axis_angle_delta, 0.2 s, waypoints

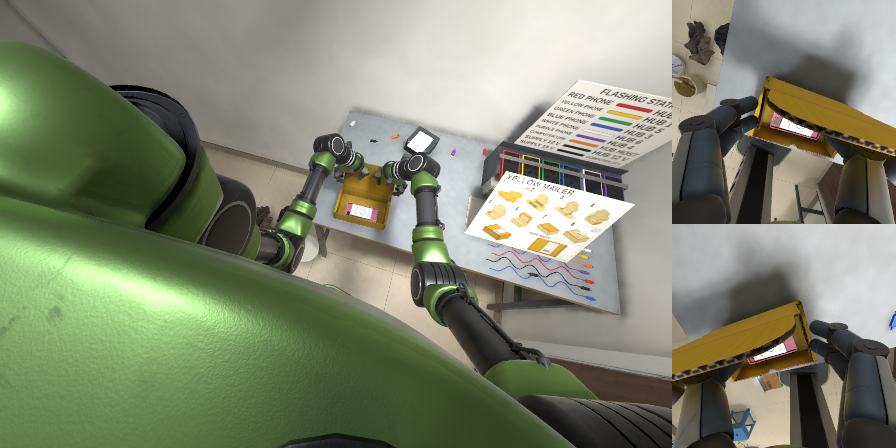R 592 93 998, 13 4 -99, 2 -100 -4, 56, tips 0 -37 146, 12 36 147, -12 36 147. L 555 237 1000, 14 4 -99, 49 -87 4, 56, tips 0 38 145, 12 -36 147, -12 -36 146. Base. Head 30 69. Camera 83 30 1815, 31 18 -93, 50 -86 0

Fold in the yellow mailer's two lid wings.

right position: 0.2 -2.2 2.4; rotation: -0.13 -0.28 0.95 2.3; gripper: 5.5; thumb: 0.0 0.0 0.0; index: 0.0 0.0 0.0; middle: 0.0 -0.3 0.0
left position: -1.0 2.0 2.4; rotation: 0.21 -0.14 -0.97 2.1; gripper: 5.4; thumb: 0.0 0.0 0.1; index: 0.0 0.0 0.0; middle: 0.0 0.2 0.0
base: 0.0 0.0 0.0
head: -0.9 -0.6
